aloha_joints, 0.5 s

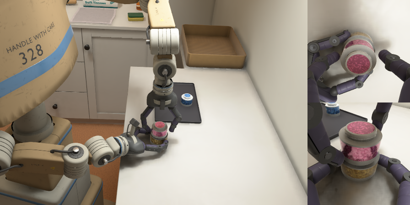R joints 2 -8 -24 77 -28 -14 79, 400 98 838, 54 78 -30, 82 -57 0, 50, tips 0 -33 145, 0 34 146. L joints 91 4 -111 78 -70 4 2, 404 103 874, 0 0 -100, 96 28 0, 60, tips 0 39 146, 0 -38 147. Torso joints 542. Base. Camera 555 -658 1544, -18 79 -59, 96 26 5
[1.591, 0.063, -1.935, 1.367, -1.217, 0.075, 0.031, 0.48, 0.000, 0.039, 0.146, 0.000, -0.038, 0.147, 0.031, -0.145, -0.412, 1.352, -0.487, -0.236, 1.382, 0.40, 0.000, -0.033, 0.145, 0.000, 0.034, 0.146, 0.542, 0.000, 0.000, 0.000]

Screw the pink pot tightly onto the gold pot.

[1.600, 0.058, -1.942, 1.368, -1.211, 0.087, 1.025, 0.34, 0.000, 0.030, 0.146, 0.000, -0.028, 0.147, 0.029, -0.145, -0.412, 1.361, -0.488, -0.243, 1.385, 0.28, 0.000, 0.001, 0.133, 0.000, -0.016, 0.123, 0.541, 0.000, 0.000, 0.000]
